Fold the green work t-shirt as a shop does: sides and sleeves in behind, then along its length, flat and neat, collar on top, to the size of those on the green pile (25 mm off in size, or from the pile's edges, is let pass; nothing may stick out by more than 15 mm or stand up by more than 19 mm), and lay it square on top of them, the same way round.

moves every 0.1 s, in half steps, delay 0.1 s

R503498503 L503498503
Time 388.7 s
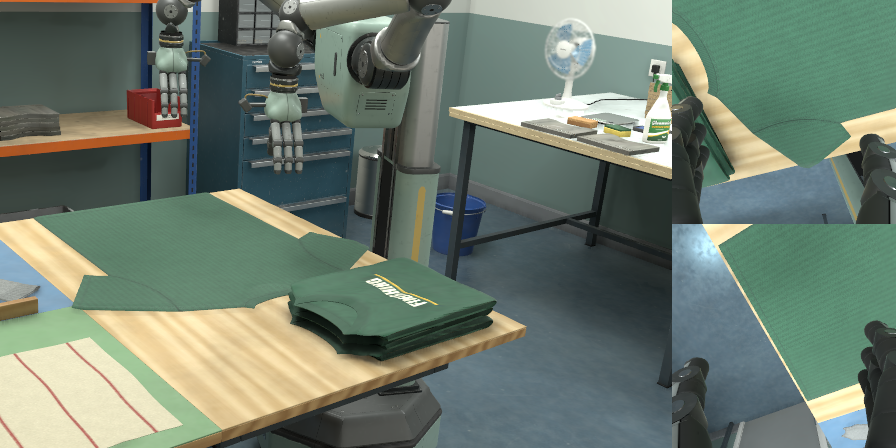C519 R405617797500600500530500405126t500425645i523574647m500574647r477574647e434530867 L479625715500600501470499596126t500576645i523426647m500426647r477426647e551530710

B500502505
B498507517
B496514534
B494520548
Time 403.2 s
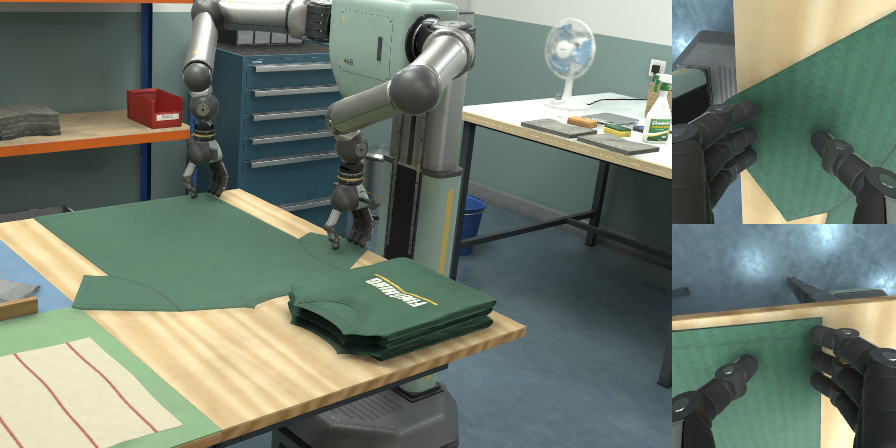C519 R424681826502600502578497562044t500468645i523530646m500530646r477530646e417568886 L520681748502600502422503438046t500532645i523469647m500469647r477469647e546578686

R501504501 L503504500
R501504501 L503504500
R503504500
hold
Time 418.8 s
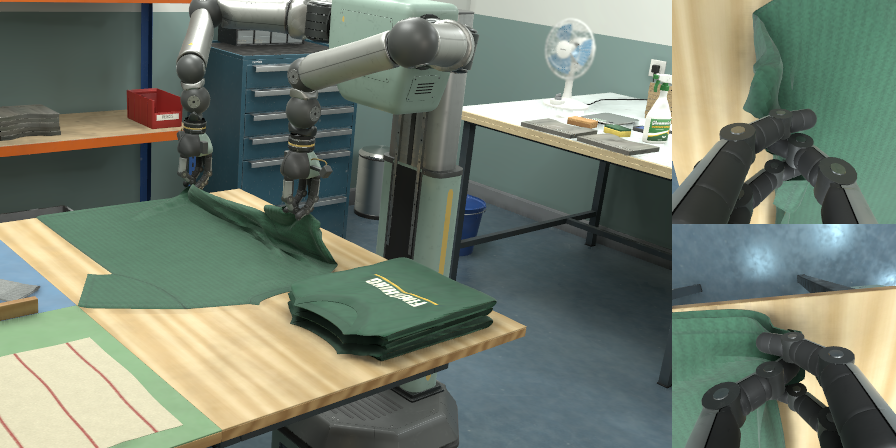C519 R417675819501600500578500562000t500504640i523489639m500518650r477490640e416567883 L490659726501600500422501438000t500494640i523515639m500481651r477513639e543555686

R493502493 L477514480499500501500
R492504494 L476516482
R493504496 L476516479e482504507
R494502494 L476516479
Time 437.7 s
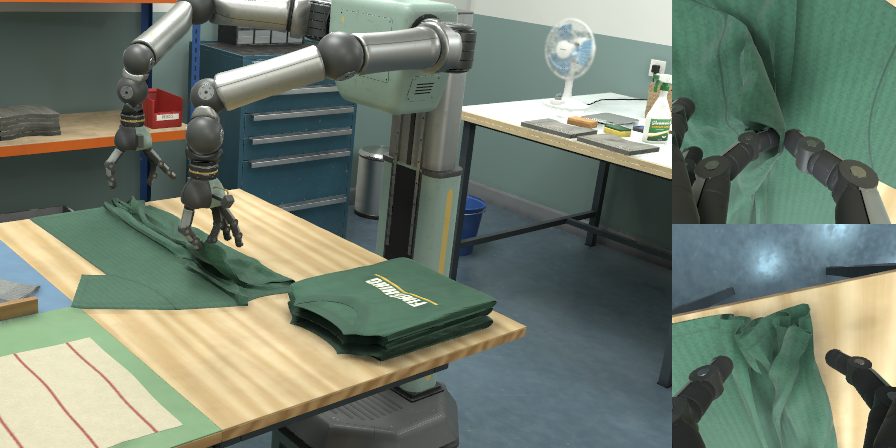C519 R383667792500600500585500553076t500447645i523602629m500542647r477600631e413560851 L441666685500600499422500438000t500508644i523421644m500490646r477421644e508567709

R507502499501508501500t500509500m500495500
R507502499501508501500t500509500
R508502500500508500500t500509500
R507502501500508500500t500501500m500499500
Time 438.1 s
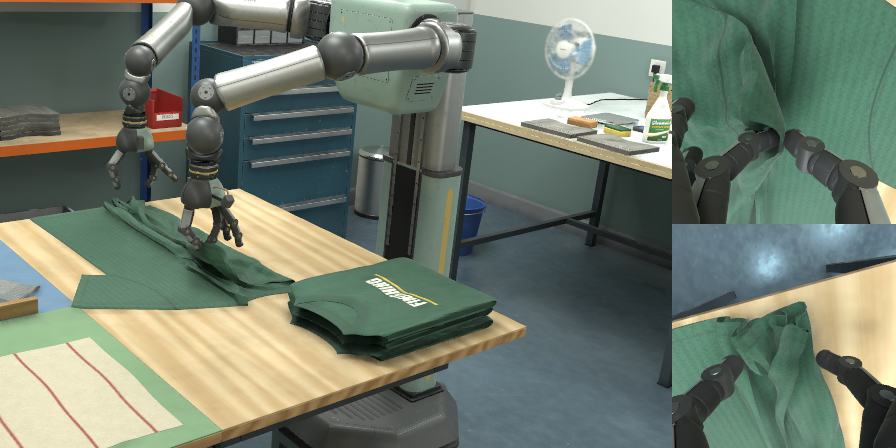C519 R384668791500600500588500547060t500457645i523602629m500535647r477600631e413561851 L441666685500600499422500438000t500508644i523421644m500490646r477421644e508567709

R506502500500508500500t500506499i500498502m500488498r500501499
R506502500500508500500t500501500i500501500m500499500r500502498
R506504500500506500500t500505500
R506506500500506500500r500504496
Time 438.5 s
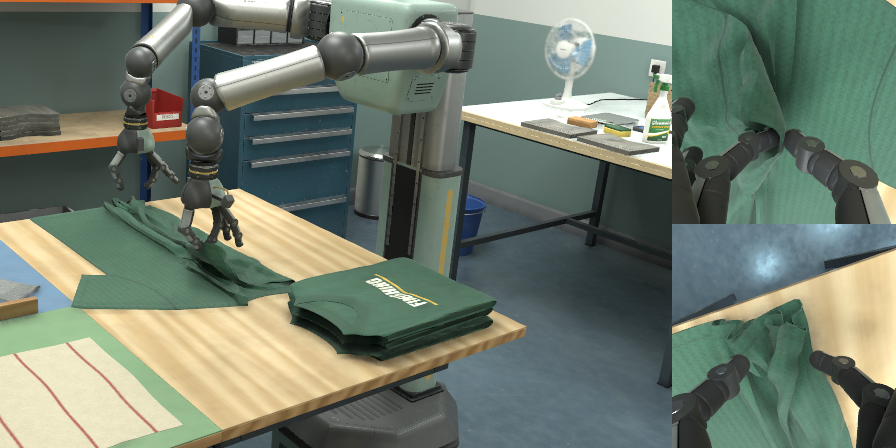C519 R385669791500600500591500542049t500462645i523602630m500528646r477599632e413562851 L441666685500600499422500438000t500508644i523421644m500490646r477421644e508567709

R506506500499506501500t500503500
R506508500499506501500
R506510500500504500500
R506514500501504501500e500506483
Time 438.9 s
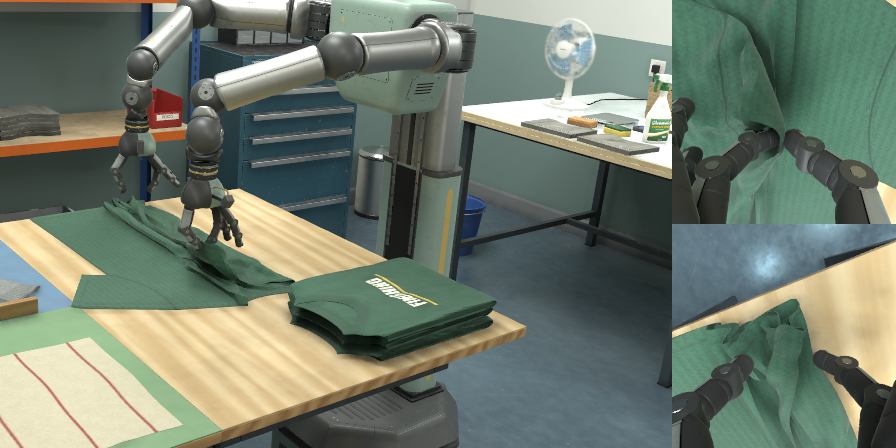C519 R386671791500600500593500538050t500465645i523602630m500532647r477600632e413563852 L441666685500600499422500438000t500508644i523421644m500490646r477421644e508567709

R506516500501504501500
R506514500500504500500
R504516501500504500500
R504514501500504500500
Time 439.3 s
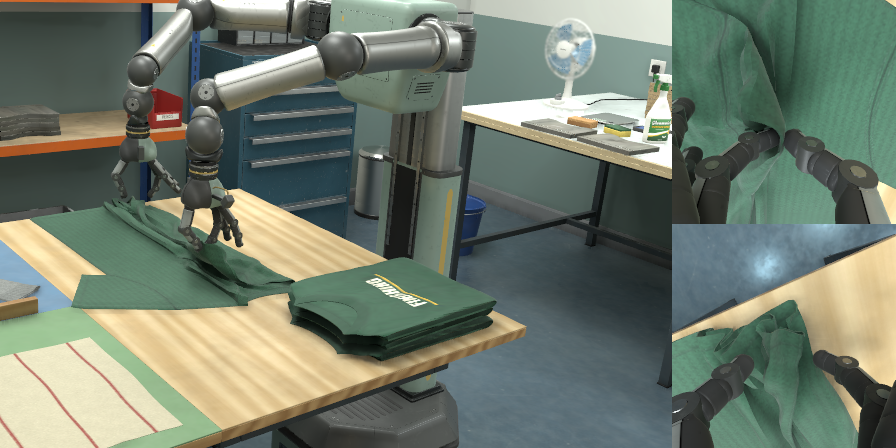C519 R386674791500600500594500535050t500465645i523602630m500532647r477600632e413565850 L441666685500600499422500438000t500508644i523421644m500490646r477421644e508567710

R504510501
R503508500500502500500
R503506500
hold
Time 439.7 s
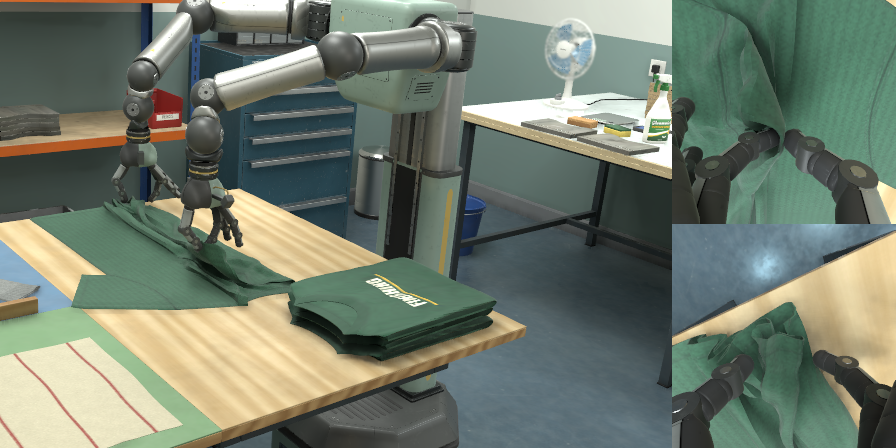C519 R386677791500600500594500533050t500465645i523602630m500532647r477600632e413567849 L441666685500600499422500438000t500508644i523421644m500490646r477421644e508566710

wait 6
Rt500504500m500496500r500503497
Rt500505500m500495500
Rt500505500m500495500
Rt500505500m500495500
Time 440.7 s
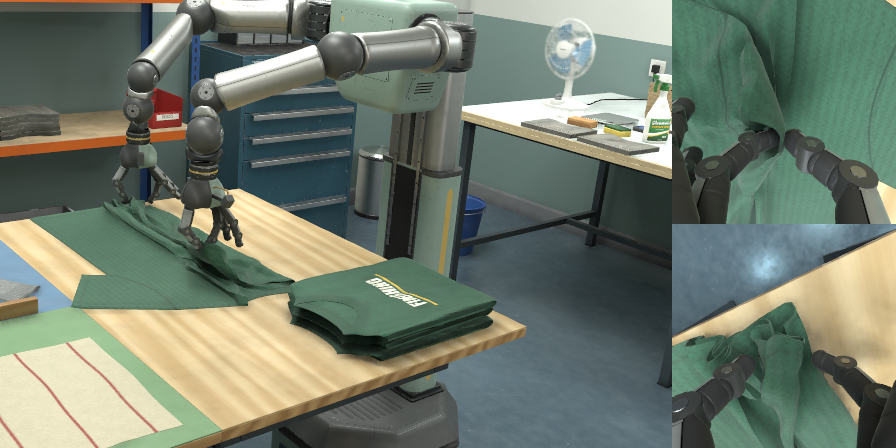C519 R386678791500600500595500533046t500467645i523602630m500530647r477599632e413567849 L441666685500600499422500438000t500508644i523421644m500490646r477421644e508566710

Rt500506500m500495500
Rt500506500m500495500
Rt500506500m500495500
Rt500506500m500495500
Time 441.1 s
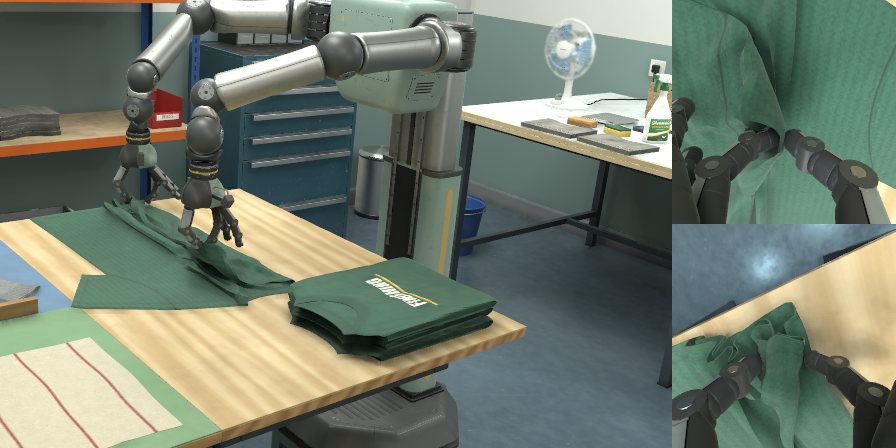C519 R386678791500600500595500533034t500473645i523602630m500524647r477599632e413567849 L441666685500600499422500438000t500508644i523421644m500490646r477421644e508567710

Rt500506500m500495500
Rt500506500m500495500
Rt500506500m500495500
Rt500506500m500495500
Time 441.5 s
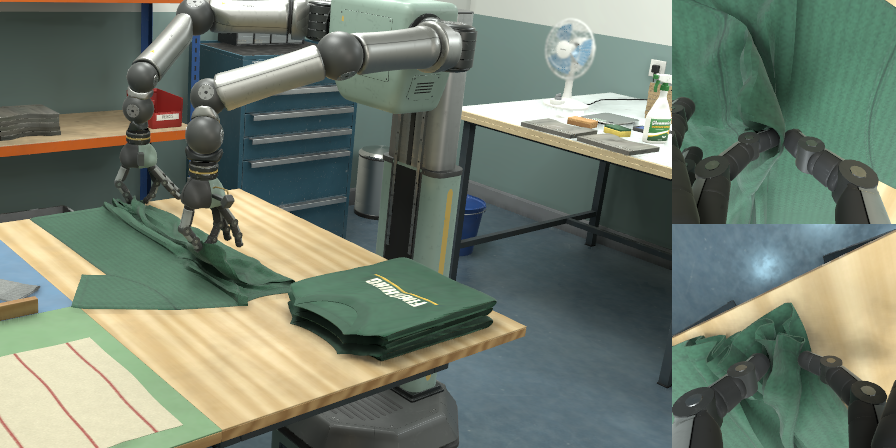C519 R386678791500600500595500533022t500479645i523602630m500519647r477599632e413567849 L441666685500600499422500438000t500508644i523421644m500490646r477421644e508566710

Rt500506500m500495500
Rt500506500m500495500
Rt500506500m500495500
Rt500506500m500495500
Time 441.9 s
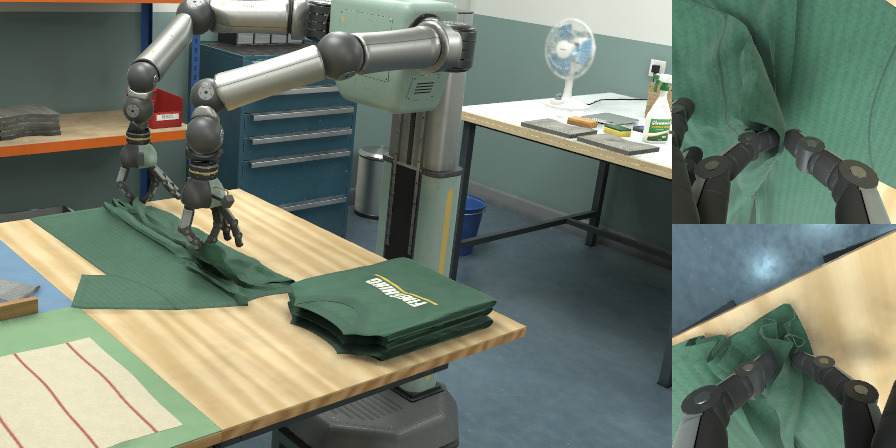C519 R386678791500600500595500533010t500485645i523602630m500513647r477599632e413567849 L441666685500600499422500438000t500508644i523421644m500490646r477421644e508566710

Rt500506500m500495500
Rt500506500m500494500
Rt500506500m500494500
Rt500507499m500493499
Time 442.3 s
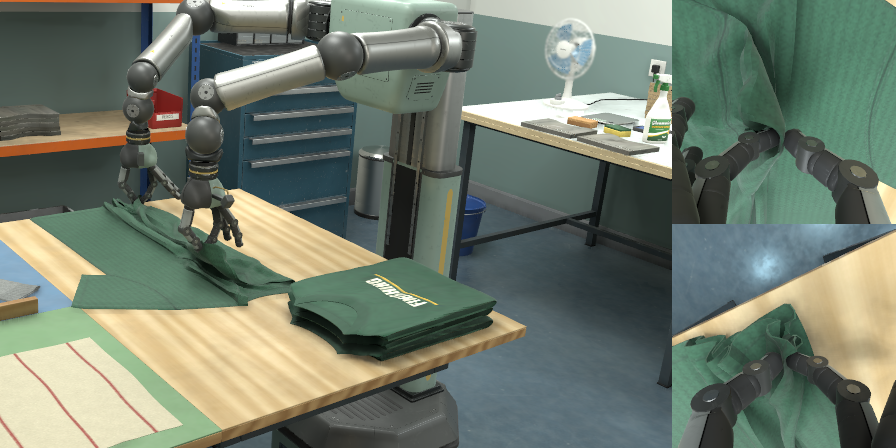C519 R386678791500600500595500533001t500491646i523602630m500509647r477599632e413567849 L441666685500600499422500438000t500508644i523421644m500490646r477421644e508566710

Rt500504498m500495498
Rt500510495i500499500m500485493r500502498
Rt500516492i500496503m500477488r500499501
Rt500520490i500493506m500471484r500496503
Ri500494505r500494504
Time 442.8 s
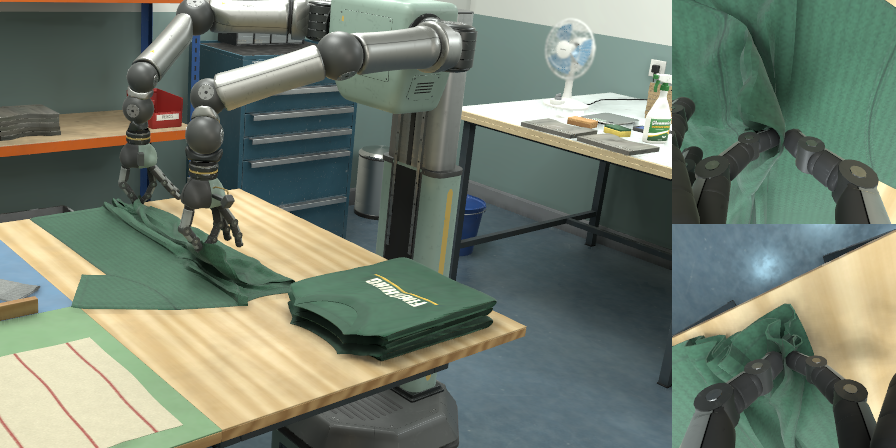C519 R386678791500600500595500533000t500491646i523599633m500509648r477598633e413567849 L441666685500600499422500438000t500508644i523421644m500490646r477421644e508567710

Ri500495503r500494505
Ri500496503r500493504
Ri500497502r500493504
Ri500495503r500493504
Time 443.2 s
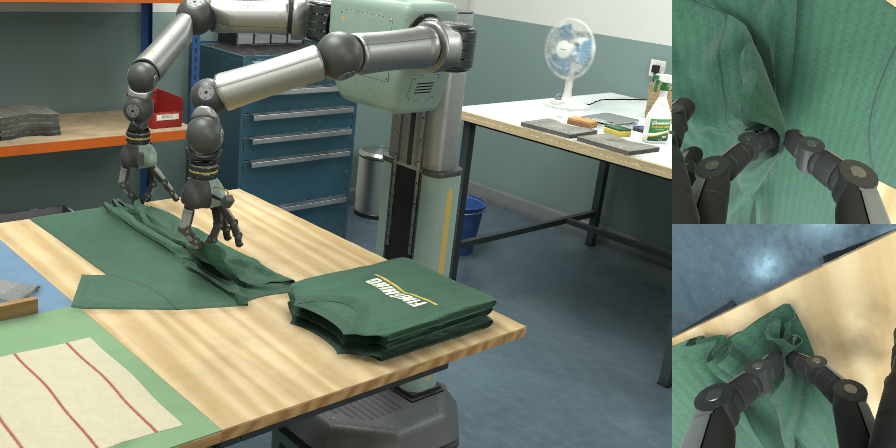C519 R386678791500600500595500533000t500491646i523591638m500509648r477591638e413567849 L441666685500600499422500438000t500508644i523421644m500490646r477421644e508567710

Ri500497502r500493504
Ri500497502r500493504
Ri500497502r500494503
Ri500498501
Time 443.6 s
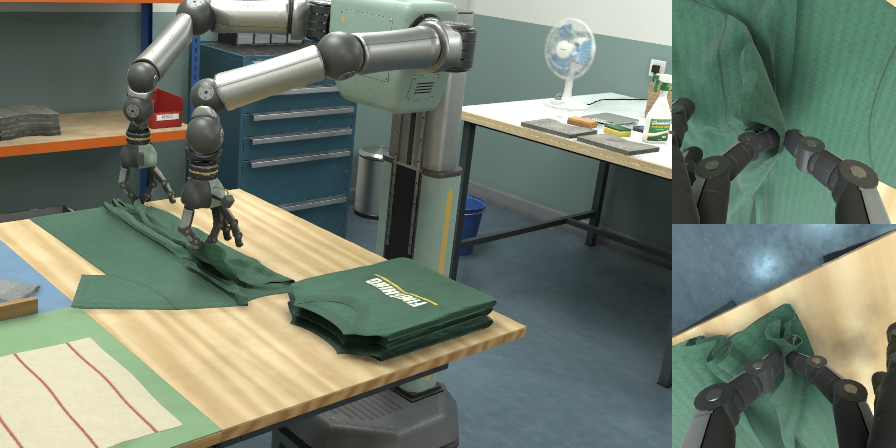C519 R386678791500600500595500533000t500491646i523588641m500509648r477583643e413567849 L441666685500600499422500438000t500508644i523421644m500490646r477421644e508566710

Rr500497501
hold
Ri500499501
Ri500498501
Ri500499501
Ri500502499
Ri500501499
Ri500503498
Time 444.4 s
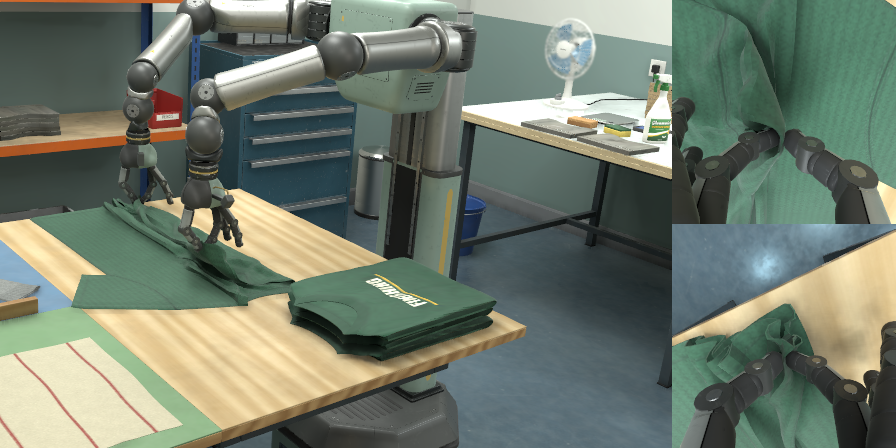C519 R386678791500600500595500533000t500491646i523586642m500509648r477578645e413567849 L441666685500600499422500438000t500508644i523421644m500490646r477421644e508566710

hold
Ri500499500
Ri500499501
Ri500498501
Ri500498501
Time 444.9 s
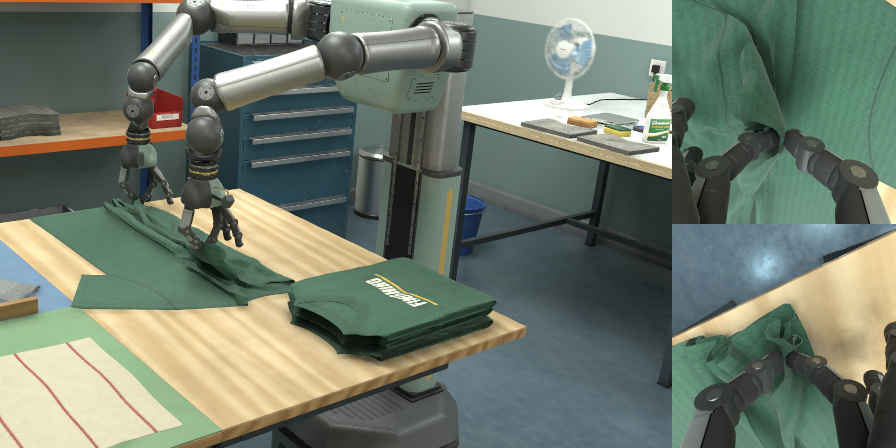C519 R386678791500600500595500533000t500491646i523586642m500509648r477578645e413567849 L441666685500600499422500438000t500508644i523421644m500490646r477421644e508566710

Ri500502499
hold
hold
Lt500485491m500514493
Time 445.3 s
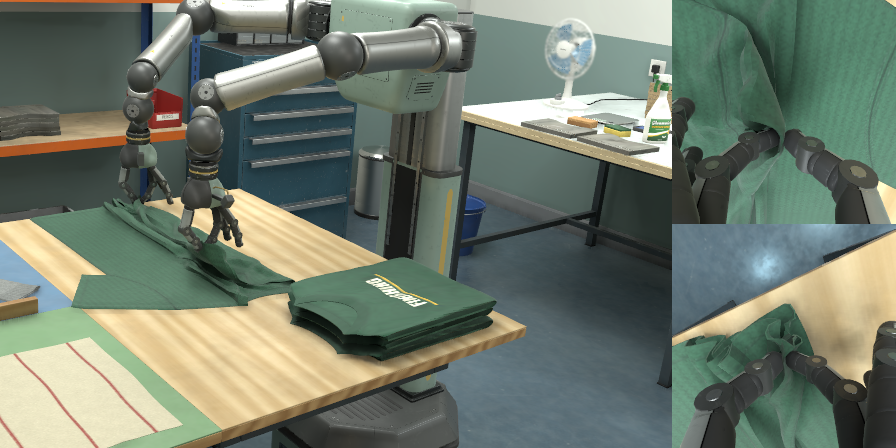C519 R386678791500600500595500533000t500491646i523584643m500509648r477578645e413567849 L441666685500600499422500438000t500508644i523421644m500490646r477421644e508566710

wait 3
Lm500515493
hold
hold
Lm500515492
hold
Lm500516492
hold
hold
R504496501 L508496503
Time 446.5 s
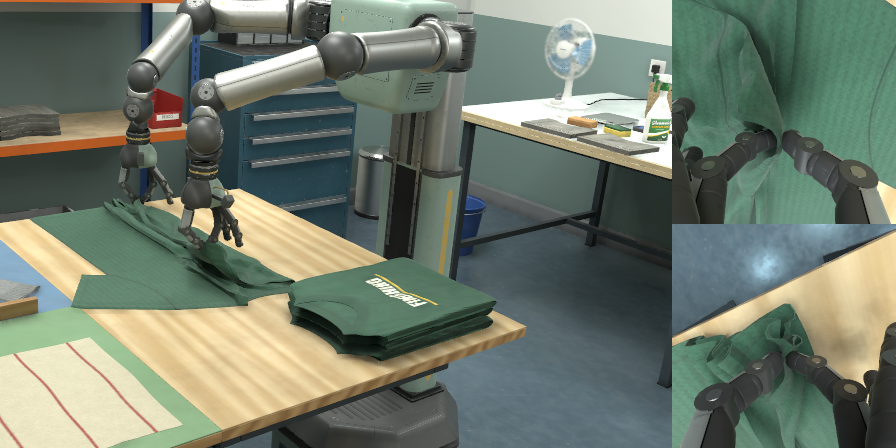C519 R386678791500600500595500533000t500491646i523587641m500509648r477578645e413567849 L441666685500600499422500438000t500506642i523421644m500489645r477421644e508567710

R507494504 L511492506
R508490506 L517486511
R508486509499498501500 L523482517
R514482511500494500500 L530480521
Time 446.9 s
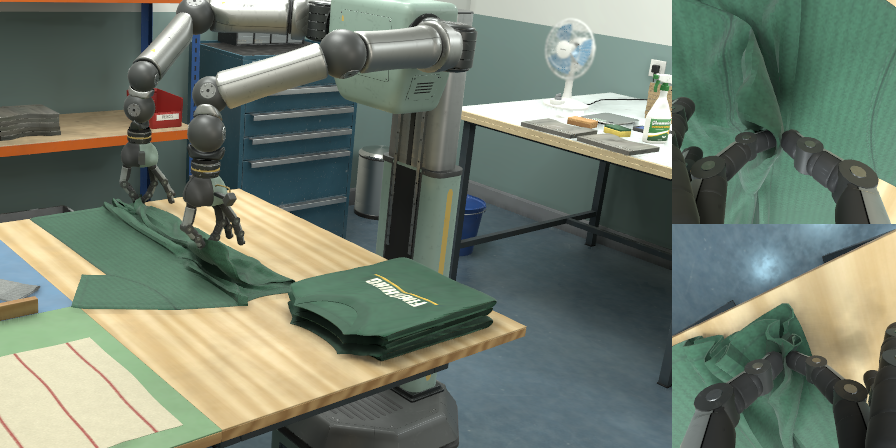C519 R387677792500600500595500533000t500491646i523587641m500509648r477578645e413566850 L443665686500600499422500438000t500506642i523421644m500489645r477421644e510564707

R517478514500494500500 L534476526
R517476514500494500500 L537474528503500500500
R518476516500494500500 L539474531
R521478518500494500500 L544476533e535474476
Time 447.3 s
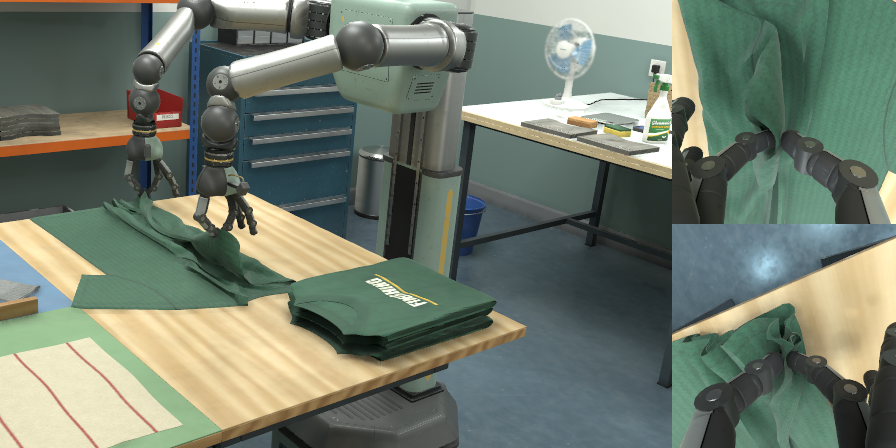C519 R390673794500600500593500537000t500491646i523587641m500509648r477578645e413563855 L449660691500600500422500438000t500506642i523421644m500489645r477421644e519559700

R521480518500492500500 L545478534
R523484520500492500500 L545482537
R524488521500492500500 L547488538
R523492520500492500500 L547492538
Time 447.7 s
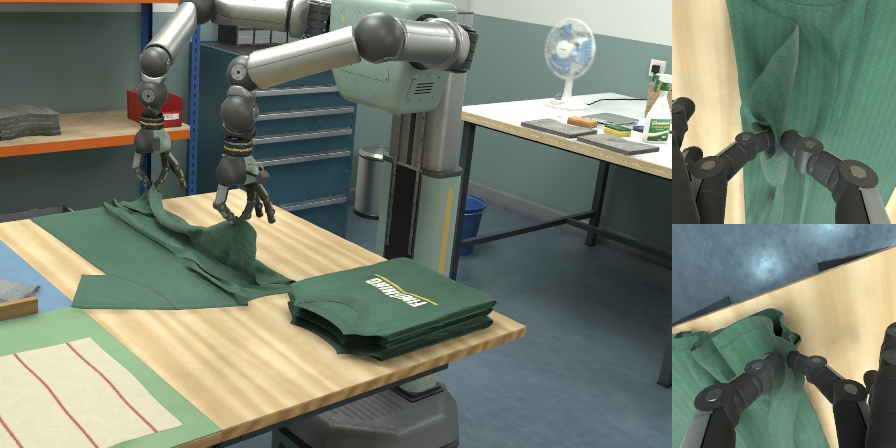C519 R394669798500600500591500542000t500491646i523587641m500509648r477578645e413561861 L459656699500600500422500438000t500506642i523421644m500489645r477421644e527554694

R525496520500492500500 L548496537
R524498521500494500500 L548502537
R525500523500494500500e501492516 L551506540
R525500523500494500500e501494518 L549508541
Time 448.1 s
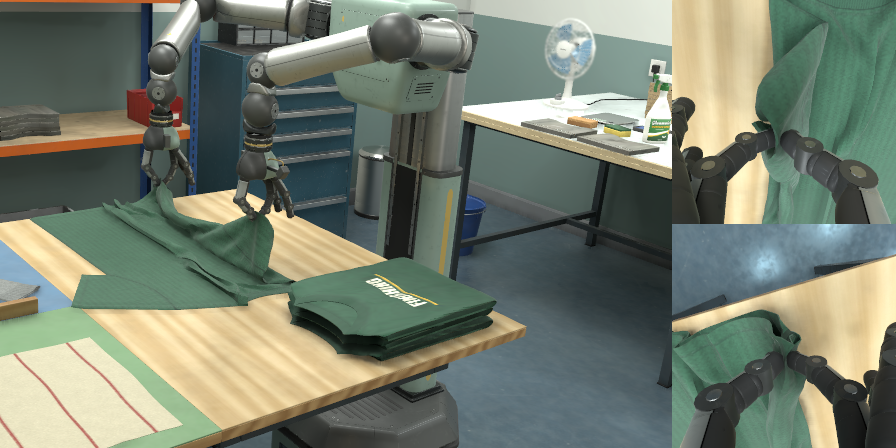C519 R399668803499600500588501547000t500491646i523587641m500509648r477578645e413560867 L469655707500600500422500438000t500506642i523421644m500489645r477421644e535553690

R527500521500492500500e501500518 L549508541
R527502524501492499500 L551510540
R527502524501494499500 L549512538
R528502523500494500500 L549514538
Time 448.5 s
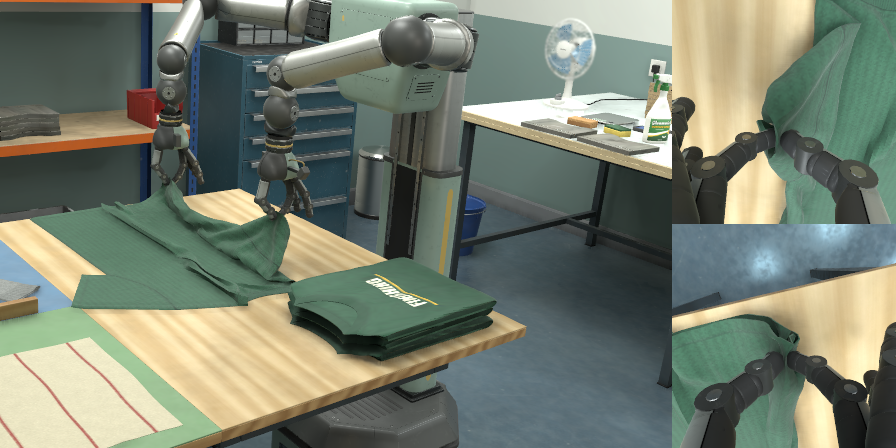C519 R404669808500600500586500551000t500491646i523587641m500509648r477578645e413559871 L479657715500600500422500438000t500506642i523421644m500489645r477421644e541554687

R525502523500492500500 L547514538
R525502523500492500500 L547514538e510506496
R525504523500494500500 L545514537e510508496
R527506521500496500500e503502514 L544516536e507510496
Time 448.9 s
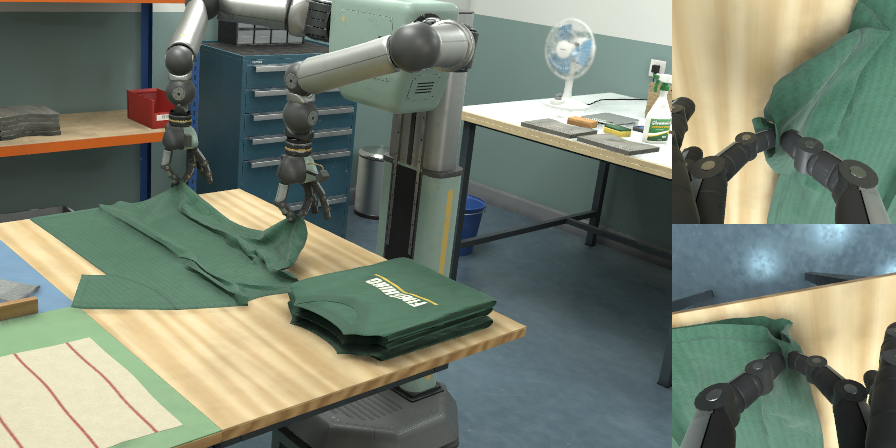C519 R410669813500600500583500556000t500492646i523587641m500509648r477578645e414560876 L489660724500600500422500438000t500506642i523421644m500489645r477421644e544556686

R525506520500496500500 L542520534
R524510518500496500500e503514514 L542522531
R525514523500496500500e504524521 L542526531
R524512521500494500500e504520521 L539524531
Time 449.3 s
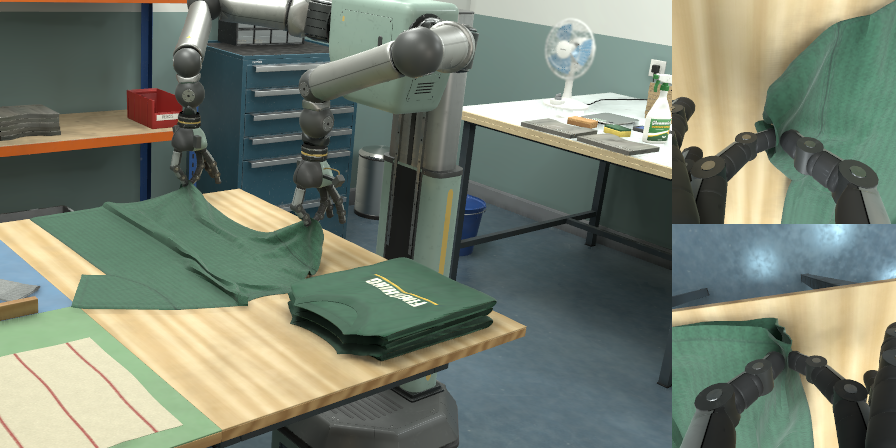C519 R415672817500600500581500559000t500492646i523587641m500509648r477578645e415562880 L499665731500600500422500438000t500506642i523421644m500489645r477421644e546559685

R524514521e503512514 L539524531
R525514520500496500500 L539524531
R525510520500496500500 L538520530
R525510520 L537520528
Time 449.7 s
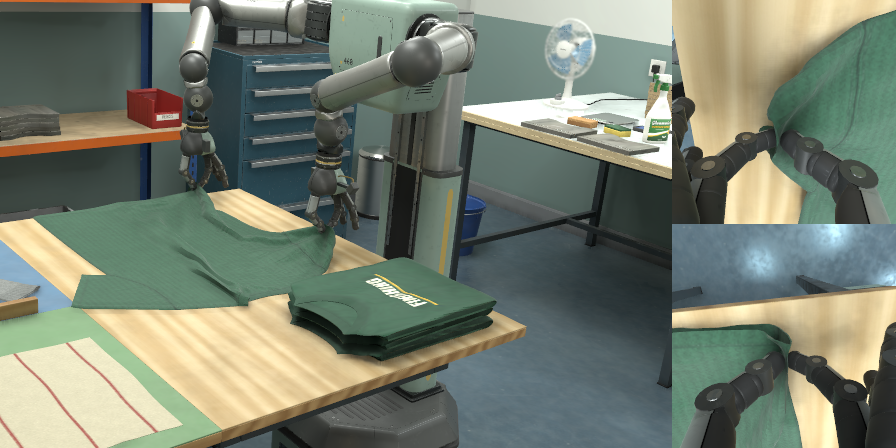C519 R420675821500600500579500561000t500492646i523587641m500509648r477578645e416565885 L507670738500600500422500438000t500506642i523421644m500489645r477421644e545564685

R524510518 L534516526
R521508516 L532514524
R518506516 L527512521
R516506513 L523510517
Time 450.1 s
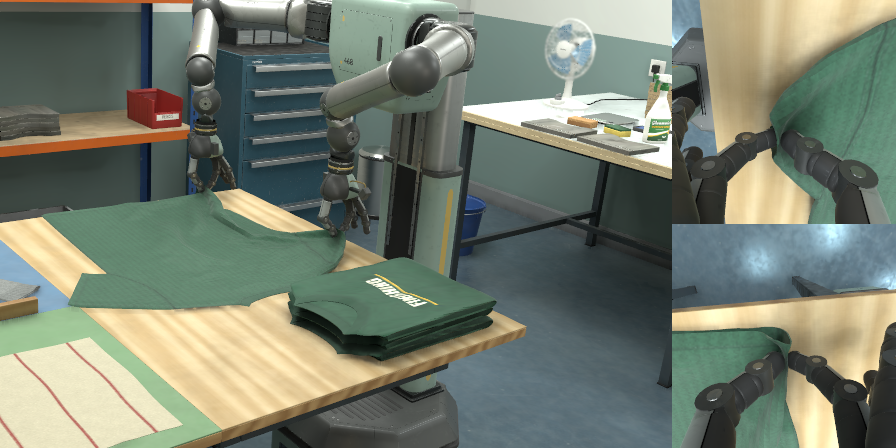C519 R424677825500600500578500562000t500492646i523587641m500509648r477578645e417566888 L514674743500600501422500438000t500506642i523421644m500489645r477421644e545568685

R514504509 L518506513
R510502507 L513504510
R507502504 L508504506
R504500501
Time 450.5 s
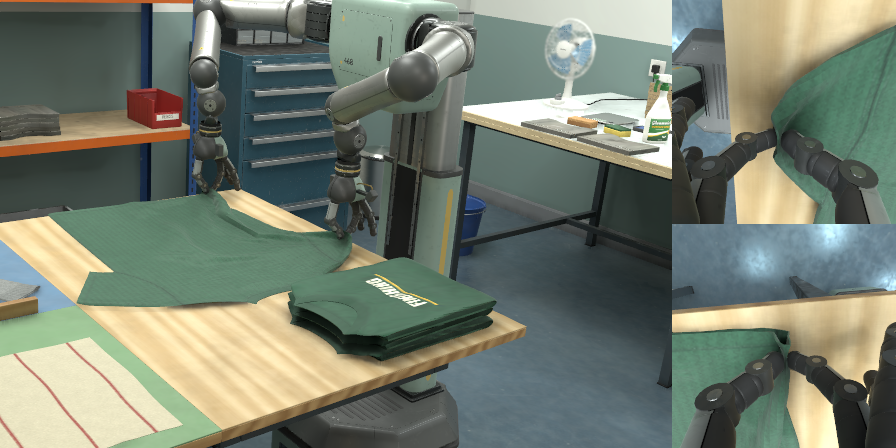C519 R427678828500600500578500562000t500492646i523587641m500509648r477578645e418567890 L517676746500600501422500438000t500506642i523421644m500489645r477421644e544571685

hold
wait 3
L500498500
hold
hold
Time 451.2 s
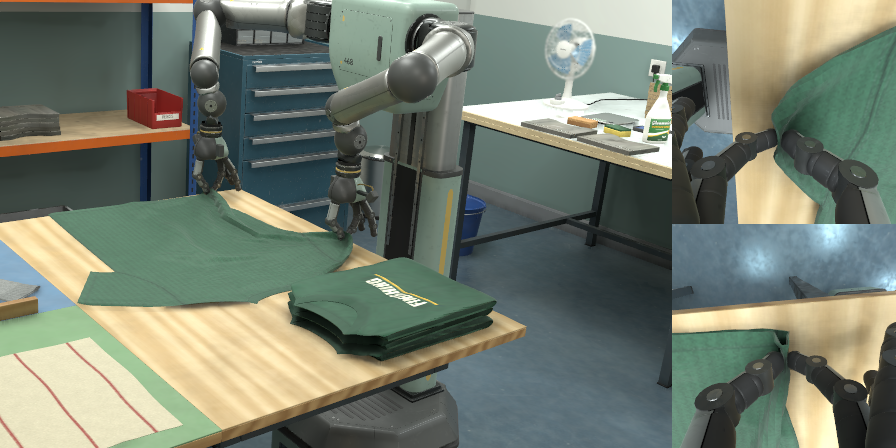C519 R427679828500600500578500562000t500492646i523587641m500509648r477578645e418568890 L518676746500600501422500438000t500506642i523421644m500489645r477421644e544571685

hold
R501496501 L501496501
R501494501 L500490500
R500490500 L500482500499500501500
R500486500 L500478500e493478504
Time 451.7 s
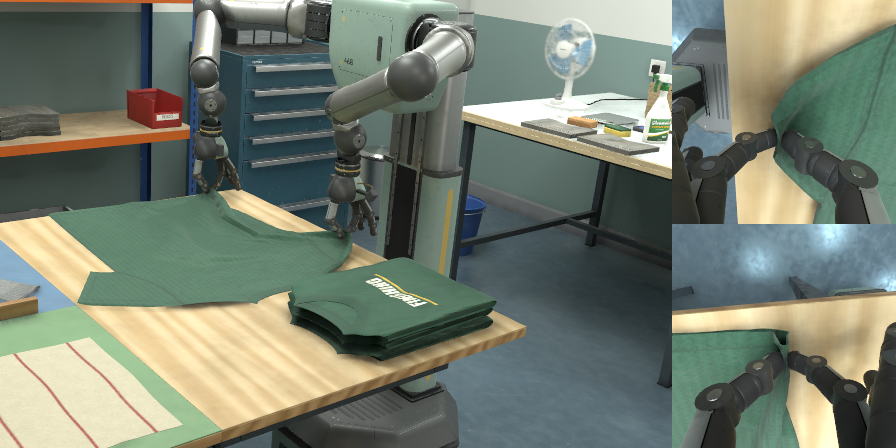C519 R427678828500600500578500562000t500492646i523587641m500509648r477578645e418567890 L517675746500600501422500438000t500506642i523421644m500489645r477421644e544571685

R500484500 L499474499
R499484501 L499470499499500499500
R497486500 L499468499
R497488500 L496468499
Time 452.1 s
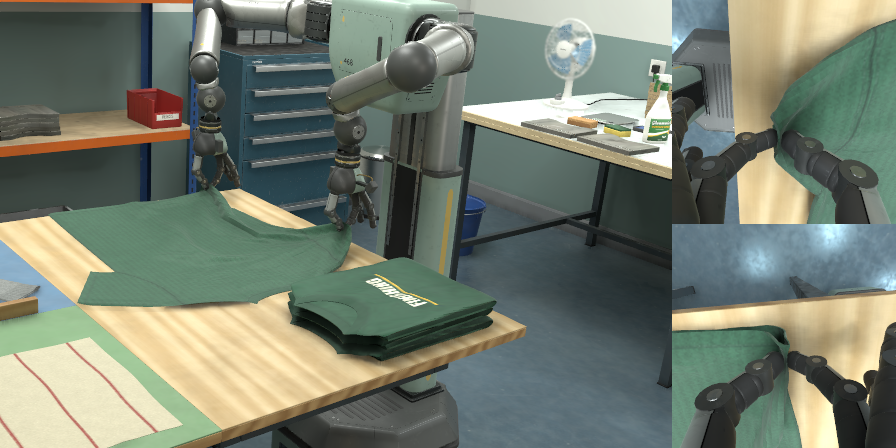C519 R426675828500600500578500562000t500492646i523587641m500509648r477578645e418566891 L517670746500600500422500438000t500506642i523421644m500489645r477421644e543566686

R499488499 L494468497
R499490499 L496472496
R499494499 L494484494
R499498499 L496496496
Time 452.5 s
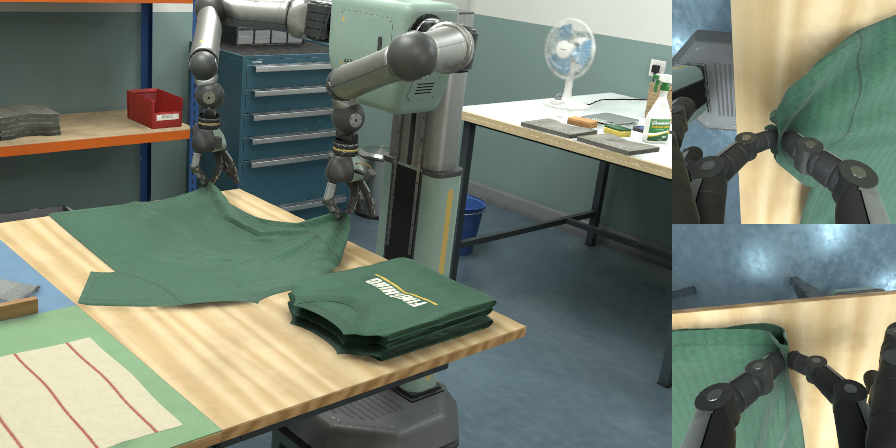C519 R426673828500600500578500562000t500492646i523587641m500509648r477578645e419565891 L515664745500600499422500438000t500506642i523421644m500489645r477421644e543561686

R499504499 L496512496
R499510499 L496524496
R500512497 L497530494
R501512499 L496530493
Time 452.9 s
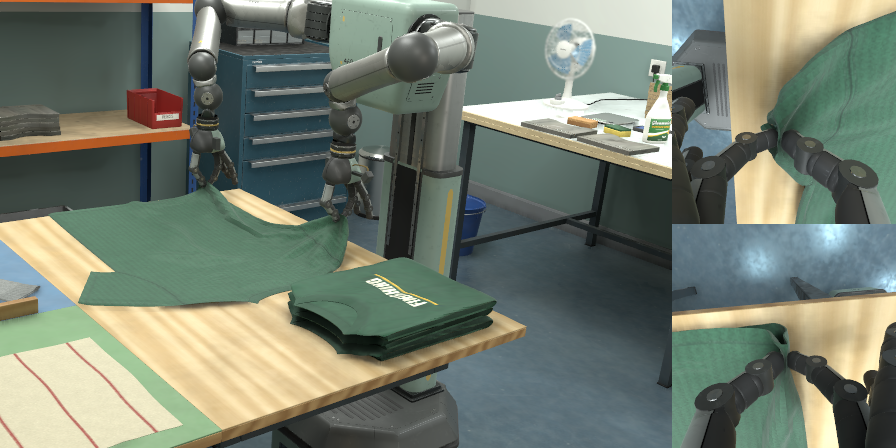C519 R425674827500600500578500562000t500492646i523587641m500509648r477578645e418566891 L514666744500600500422500438000t500506642i523421644m500489645r477421644e543562686

R500512500 L496530493
R500512500e496500490 L494528494
R501510499 L494526494
R500510497 L493526493
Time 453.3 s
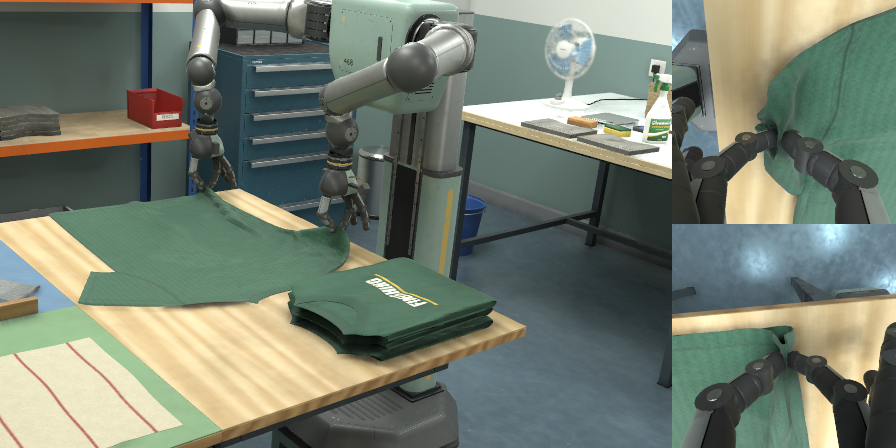C519 R424677827500600500578500562000t500492646i523587641m500509648r477578645e418567889 L512672743500600500422500438000t500506642i523421644m500489645r477421644e543567686

R500508500 L494524491
R500506500 L497520494
R503504500 L499514496
R503504500 L499508499
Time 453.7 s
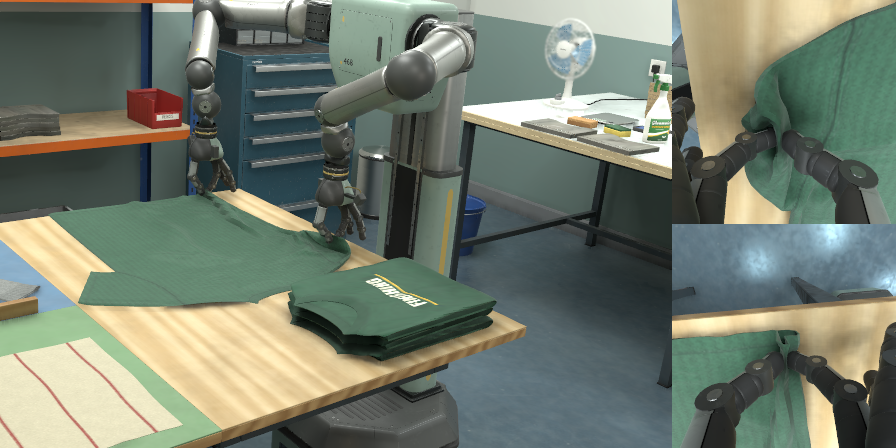C519 R424680827500600500578500562000t500492646i523587641m500509648r477578645e417567888 L511678741500600500422500438000t500506642i523421644m500489645r477421644e543570686

L500504500
hold
hold
hold
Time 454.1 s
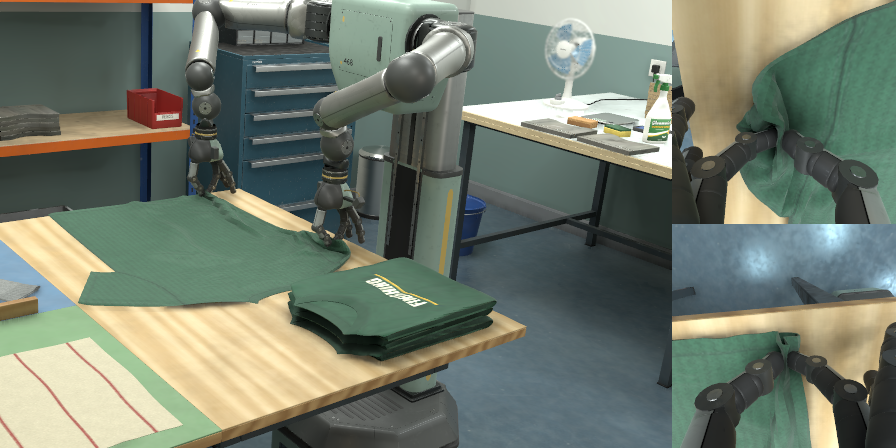C519 R424680827500600500578500562000t500492646i523587641m500509648r477578645e417568888 L510679741500600500422500438000t500506642i523421644m500489645r477421644e543572686

Lt500510503m500488501
Lm500487502
Lm500486502
Lm500485502
Lm500486501
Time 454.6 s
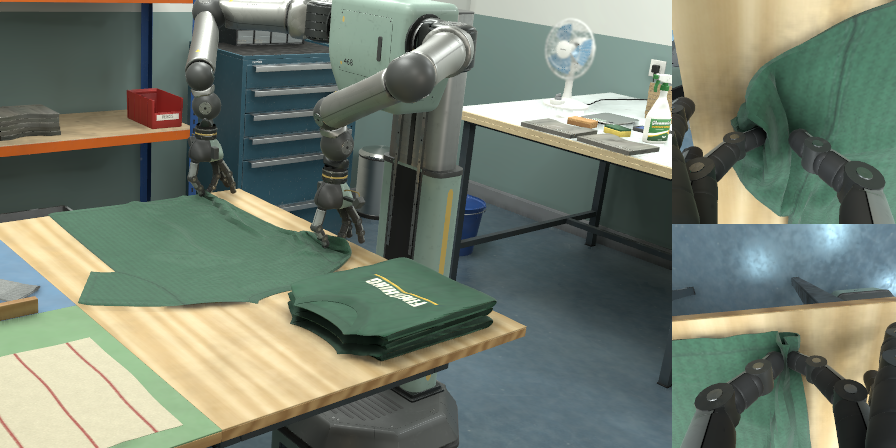C519 R424680827500600500578500562000t500492646i523587641m500509648r477578645e417568888 L510679741500600500422500438019t500514645i523421644m500477647r477421644e543571686

Lm500486500
Lm500488499
hold
hold
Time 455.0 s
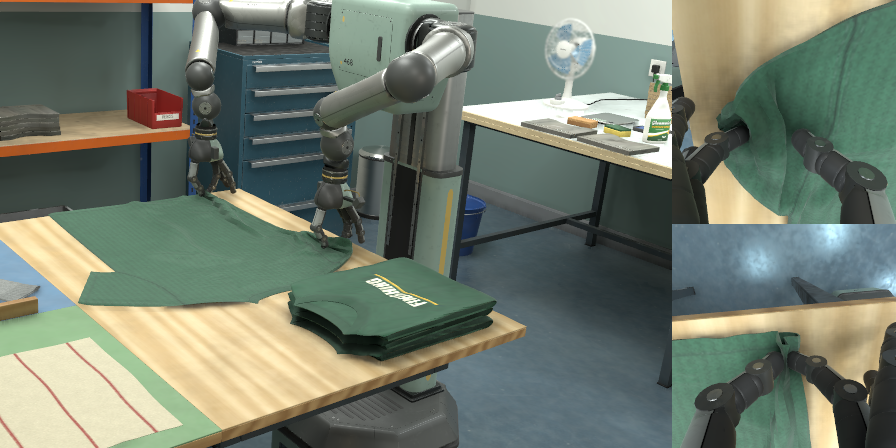C519 R424680827500600500578500562000t500492646i523587641m500509648r477578645e417568888 L510679741500600500422500438036t500516645i523421644m500462647r477421644e543571686

Lm500498500
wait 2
Rt500516491i500503498m500475486r500502499 L503498500
R504498501t500502496i500508494m500491494r500512494 L503496500
R506498503t500486499i500513490m500510498r500518490 L501494501e496488499
R507498504t500481499m500517499r500517490 L501492501e497488497
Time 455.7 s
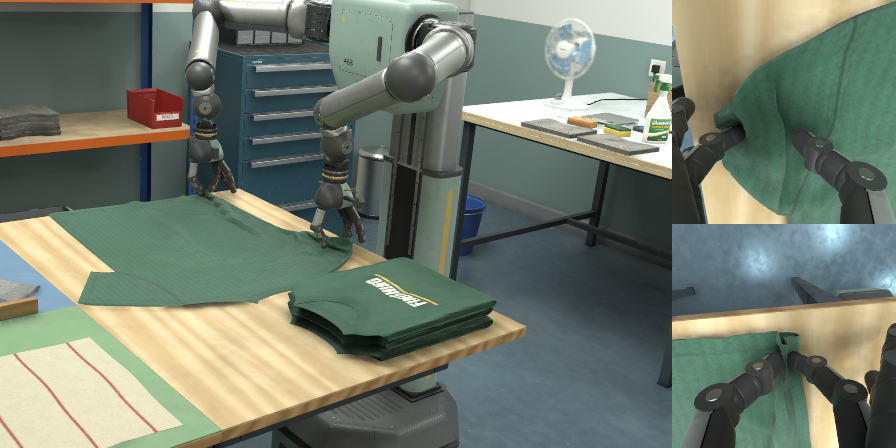C519 R424680827500600500578500562000t500491646i523589640m500509648r477581644e417568888 L510679741500600500422500438039t500516645i523421644m500459647r477421644e543571686

R507498504t500479500i500510492m500520500r500513491 L503490503
R506498506500498500500t500487500i500507494m500513501r500508493 L504490501
R507498504t500495500i500504496m500505500 L504488501
R508498506i500503497r500504496 L506488503
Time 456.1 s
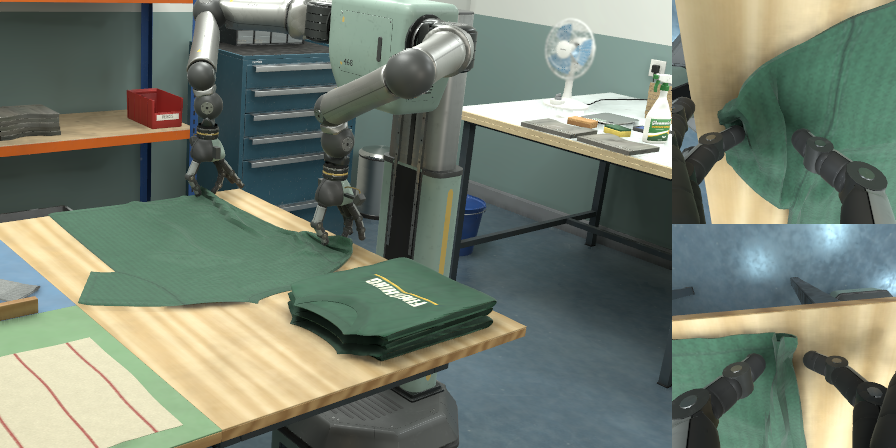C519 R425680828500600500578500562035t500473645i523600632m500526646r477599633e418568889 L510677741500600499422500438039t500516645i523421644m500459647r477421644e543569686

R508498506r500504496 L507488504
R508498506r500506494 L506490503
R508498506i500503498r500504496 L506490503501500501500
R506498506 L507488504
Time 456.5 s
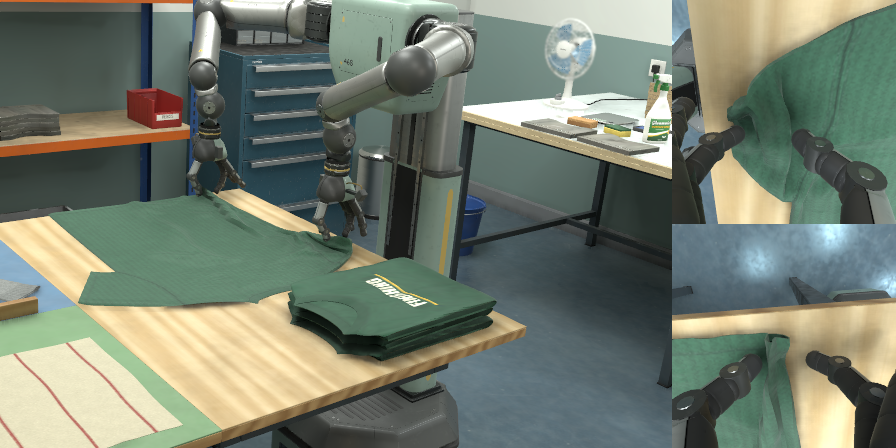C519 R427680829500600500578500563037t500472645i523600632m500526646r477598633e418568890 L511675742500600500422500438039t500516645i523421644m500459647r477421644e543568686

R506494506i500503497 L510488507
R507486504 L510488507
R507478504i500501499r500507494 L511488509
R507474504 L513488510
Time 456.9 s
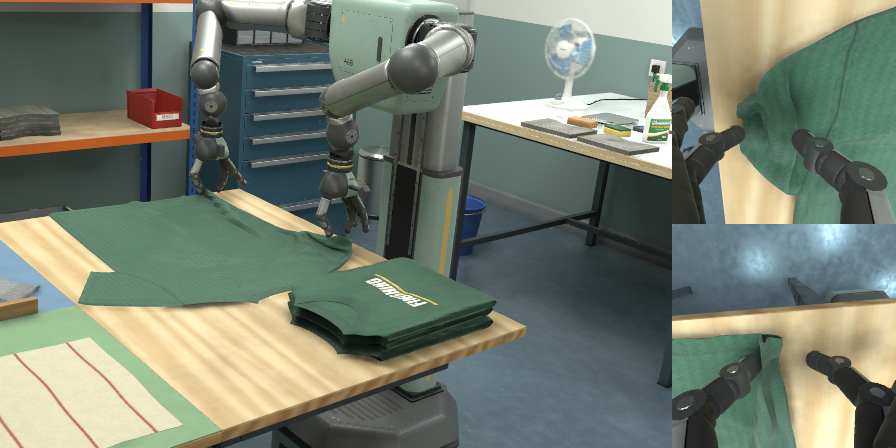C519 R428679830500600500578500563037t500472645i523602629m500526646r477598633e419568892 L513672743500600500422500438039t500516645i523421644m500459647r477421644e544567685

R507470504r500504496 L513490510
R507472504 L513490507
R506478503 L508492506
R503486503r500504497 L507494504
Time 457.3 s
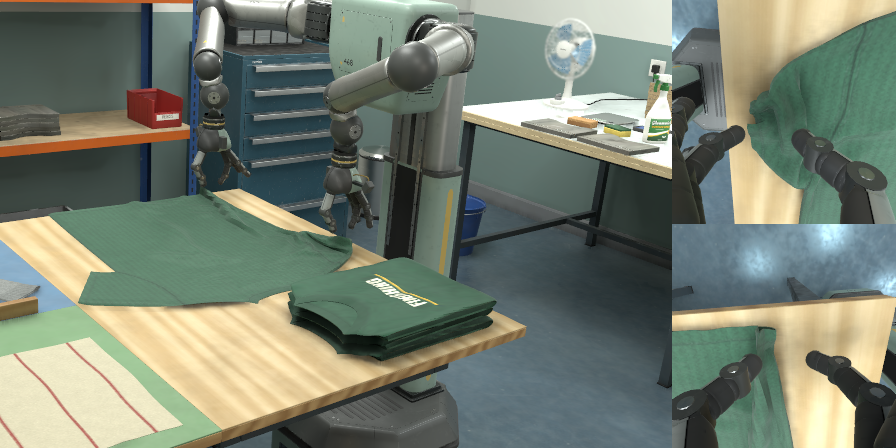C519 R429673831500600500578500563037t500472645i523603629m500526646r477601631e420566895 L515670745500600500422500438039t500516645i523421644m500459647r477421644e544566685

R501492501r500504496
hold
Rr500503497
Rr500502498
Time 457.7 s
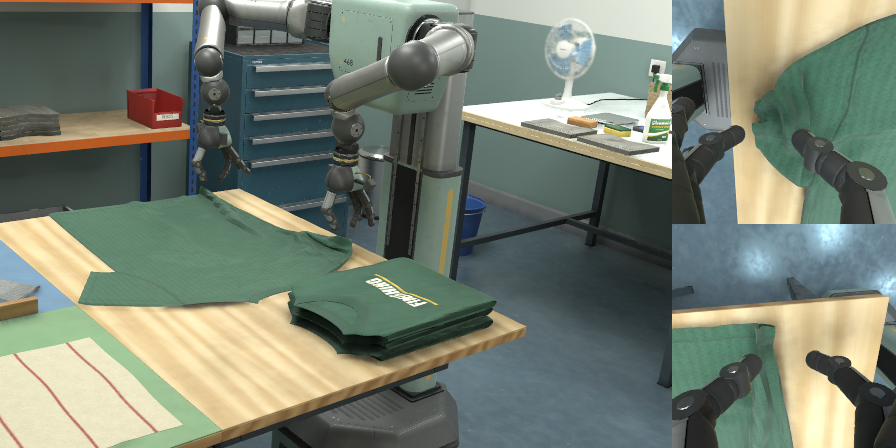C519 R429671831500600500578500563037t500472645i523603629m500526646r477599632e420565895 L516670745500600500422500438039t500516645i523421644m500459647r477421644e544566685

Lt500501500
Lt500509503i500496498m500495501r500496498
Lt500525505i500489494m500484502r500489494
Rr500502498 Lt500548503i500482489m500474501r500486492
Lt500549499m500473499r500483489
Lt500540495i500489492m500481498r500485490
